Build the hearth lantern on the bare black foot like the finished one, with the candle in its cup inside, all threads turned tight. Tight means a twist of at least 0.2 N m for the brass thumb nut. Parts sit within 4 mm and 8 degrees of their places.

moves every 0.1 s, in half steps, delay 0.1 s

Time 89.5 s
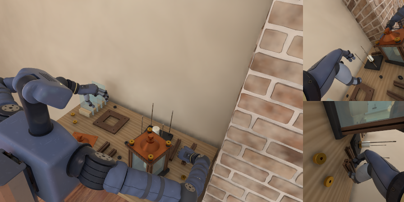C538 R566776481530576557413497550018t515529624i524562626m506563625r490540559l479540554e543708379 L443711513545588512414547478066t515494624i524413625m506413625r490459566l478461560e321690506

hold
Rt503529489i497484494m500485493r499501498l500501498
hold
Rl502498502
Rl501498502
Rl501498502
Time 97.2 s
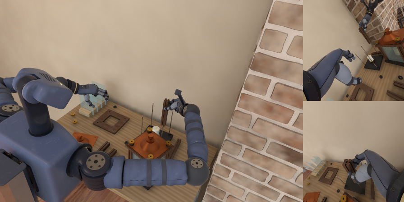C538 R533704502434564539550500586018t515529624i523562625m507563625r490541557l479539554e548677383 L443711513545588512414547478066t515494624i524413625m506413625r490459566l478461560e321690506

R500522500
R500530500500498500500
R500544500
R500556500
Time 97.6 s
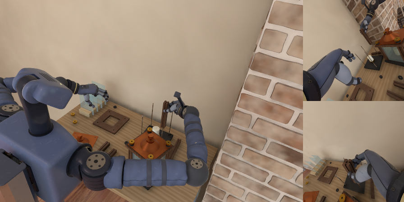C538 R533708502434565538550500587018t515529624i523562625m507563625r490541557l479539554e548678383 L443711513545588512414547478066t515494624i524413625m506413625r490459566l478461560e321690506

R500562500e500518503
R500564500e500518507
R500564500
R501566498
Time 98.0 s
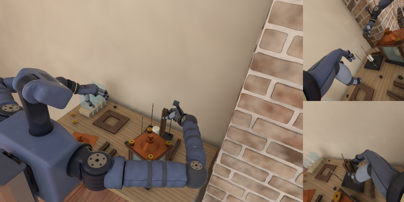C538 R533723502434565538550500587018t515529624i523562625m507563625r490541557l479539554e548684384 L443711513545588512414547478066t515494624i524413625m506413625r490459566l478461560e321690506

R500566500
R500564500
R500564500
R500564500
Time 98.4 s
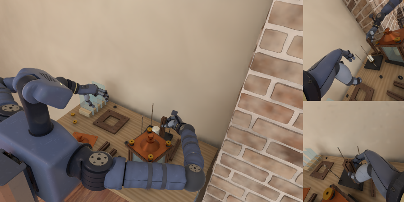C538 R533736502434564538550500587018t515529624i523562625m507563625r490541557l479539554e547690385 L443711513545588512414547478066t515494624i524413625m506413625r490459566l478461560e321690506

R500560500
R500552500
R500538500e496516505
R498524499
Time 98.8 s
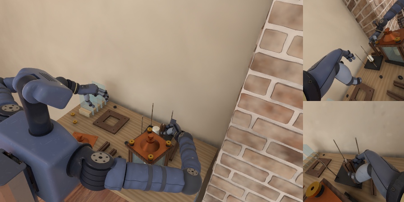C538 R533749502434565538549500587018t515529624i523562625m507563625r490541557l479539554e546697387 L443711513545588512414547478066t515494624i524413625m506413625r490459566l478461560e321690506

R500512500
R500508500
hold
hold
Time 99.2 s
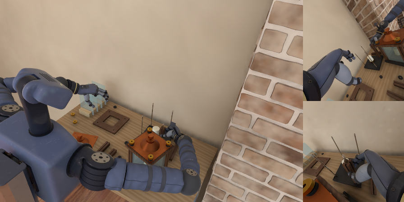C538 R533753502434565538550500587018t515529624i523562625m507563625r490541557l479539554e545699387 L443711513545588512414547478066t515494624i524413625m506413625r490459566l478461560e321690506

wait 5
Rt501515496i499492498m499492497l500499500 Lt500491500i500509500m500508500
Rt500499500i500499500m500499500l500500501 Lt500488500i500513500m500512500
Rt500499500i500502500m500501500l500501500 Lt500488500i500512500m500512500
Rt500498500i500503500m500503500l501501500 Lt500498500i499501500m500501500
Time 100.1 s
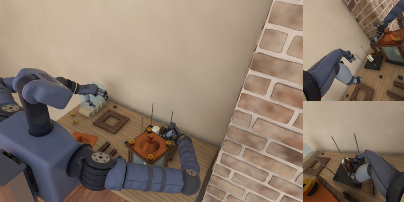C538 R533753502434565538550500587021t516527624i523562626m507563626r490541556l479538555e545699387 L443711513545588512414547478048t515485624i524423625m506422626r490459566l478461560e321690506

Rt500498500i500504500m500504500 Lt500493499i499503500m500503499r500500499l501500499
Rt500493500i500508500m500509500r500499502l501500501 Lt500497500i500502500m500502500r500500501l501500500
R500500500502500501500i500508500r501497503l500500502 Lt500501500i500501500m500501500
Rt500496500r500499506 Lt500495499i500504499m500504499r500500499l500500499
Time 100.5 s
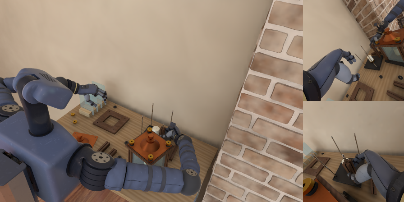C538 R533753502434565538550500587028t516524624i523567626m507568626r490541557l479539554e545699387 L443711513545588512414547478039t515480624i523426625m506425625r490459565l479461559e321690506

Ri501503500m499502500l500500502 Lt500501500i500500501m500501500r500501500l500501500
Rr500500503 Lt500493499i500503499m500503499r500500499l500500499
R501496498r500500502l501500502 L501504498500502500500t500501501i500499501m500499501r500500501l500500501
R505492496r500500502 L501512498499504502500i500499500
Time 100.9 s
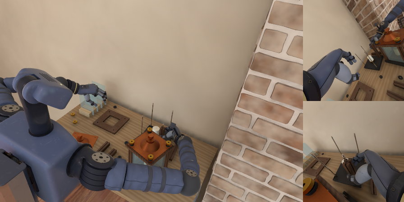C538 R533753502433564538550500587038t515520624i524573626m506573626r490540562l478539557e545700387 L443711513545588512414547478036t515479624i524427625m506427625r490460565l479461559e321690506

R513486492r500500502l501500502 L501528496498510506500
R524478488500500497500r500500502 L503546492497518510500
R543470482498498493500r500500502l500500501 L506564489497522515500
R558466478495496486500 L508576489495526516500
